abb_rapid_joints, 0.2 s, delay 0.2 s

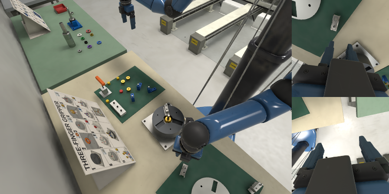R joints 72 27 78 0 -105 -72, 242 -704 227, 0 0 -100, 0 -100 0, 94. L joints -15 14 78 0 -92 49, 503 99 114, -1 0 -100, 55 -83 0, 34. Torso joints 845. Base. Camera 698 161 763, -31 -49 -82, -81 58 -5
T_ROB_R: MoveAbsJ [71.6,27.1,78.1,0.0,-105.2,-71.6], vmax, fine, tool0;
T_ROB_R: g_MoveTo 94.0;
T_ROB_L: MoveAbsJ [-15.2,13.7,78.0,0.4,-92.1,48.9], vmax, fine, tool0;
T_ROB_L: g_MoveTo 33.6;
Set_torso [845.0];
Set_base [0.0,0.0,0.0];

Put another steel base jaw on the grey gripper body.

T_ROB_R: MoveAbsJ [71.7,27.2,77.9,0.0,-105.1,-71.6], vmax, fine, tool0;
T_ROB_L: MoveAbsJ [-9.5,15.9,69.9,-0.2,-86.0,37.4], vmax, fine, tool0;
Set_base [0.1,-0.1,0.0];
